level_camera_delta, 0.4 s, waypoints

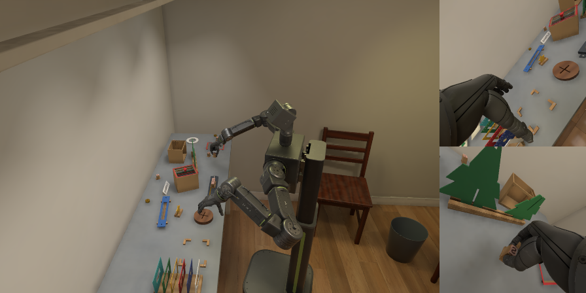R -56 1138 1846, 0 100 0, -87 0 49, 7, tips 13 25 104, 14 53 105, 6 36 54, -8 34 49, -18 34 44. L -54 951 1044, 0 100 0, 94 0 -34, 81, tips 13 10 103, 18 -89 104, 3 -90 105, -11 -90 102, -24 -88 86. Base. Camera 2079, -1 50 86, 100 2 0

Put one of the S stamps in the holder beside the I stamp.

R522445423500460500493t501504499i500495498m500501501r499501501l500500501 L500500500 B500500500
